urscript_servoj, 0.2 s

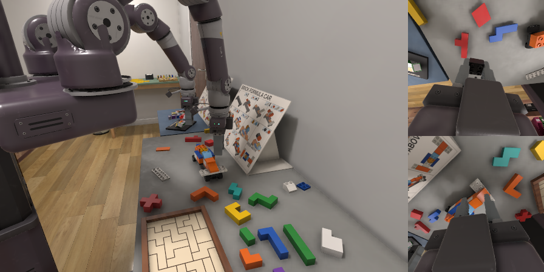R joints -7 46 34 86 0 14 61, 431 -142 113, -1 0 -100, -81 -59 0, 38. L joints -3 66 14 65 0 35 -49, 552 162 121, 0 0 -100, -78 -62 0, 31. Torso joints 845. Base. Camera -93 -642 447, 63 69 -37, 73 -68 -3
servoj([-0.1286, 0.7984, 0.5984, 1.5034, 0.0072, 0.2477, 1.0599]) # right
rq_move(151) # right
servoj([-0.0506, 1.1473, 0.2464, 1.1384, 0.0011, 0.6062, -0.8498]) # left
rq_move(172) # left
set_torso([0.845])
set_base([0.000, 0.000, 0.0000])

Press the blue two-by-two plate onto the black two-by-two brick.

servoj([-0.1308, 0.8011, 0.5966, 1.5002, 0.0053, 0.2508, 1.0646]) # right
servoj([-0.0487, 1.1519, 0.2443, 1.1336, 0.0019, 0.6096, -0.8521]) # left
rq_move(255) # left
set_base([-0.008, -0.034, 0.0643])
